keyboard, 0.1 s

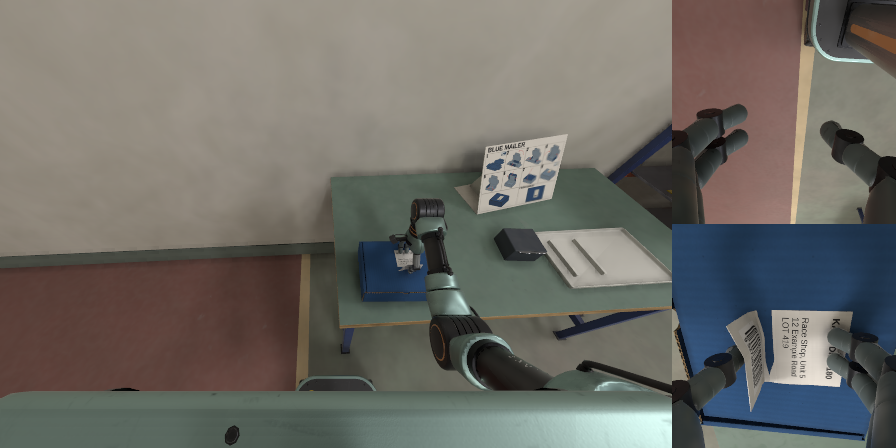R 250 689 386, 1 100 -9, -7 9 99, 66, tips 0 -39 146, 12 43 147, -12 44 147. L -286 894 -270, 0 97 -24, 100 0 0, 60, tips 0 39 145, 12 -38 147, -12 -38 147. Base. Head 0 52. Camera 1596, 0 78 62, 100 0 0

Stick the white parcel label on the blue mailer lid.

R> d1 s9 x1 index 0 -1 0
